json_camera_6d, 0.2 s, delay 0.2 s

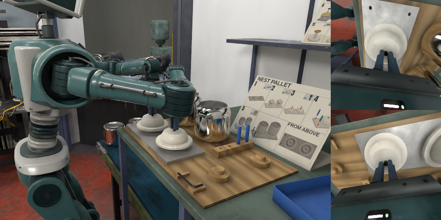R 36 64 1030, -1 95 30, -53 -26 81, 13. L -59 8 1196, -1 95 31, 92 -12 37, 12. Base. Camera 497, 0 -95 -31
{"right": {"position": [0.036, 0.064, 1.030], "rotation": [-0.847, 0.157, -0.508, -0.532, -0.261, 0.806], "gripper": 0.013}, "left": {"position": [-0.059, 0.008, 1.196], "rotation": [-0.386, -0.292, 0.875, 0.923, -0.116, 0.368], "gripper": 0.012}, "base": [0.000, 0.000, 0.000]}

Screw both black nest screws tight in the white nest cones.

{"right": {"position": [0.036, 0.064, 1.030], "rotation": [-0.940, 0.094, -0.327, -0.340, -0.290, 0.895], "gripper": 0.000}, "left": {"position": [-0.058, 0.009, 1.197], "rotation": [-0.183, -0.310, 0.933, 0.983, -0.052, 0.176], "gripper": 0.000}, "base": [0.000, 0.000, 0.000]}
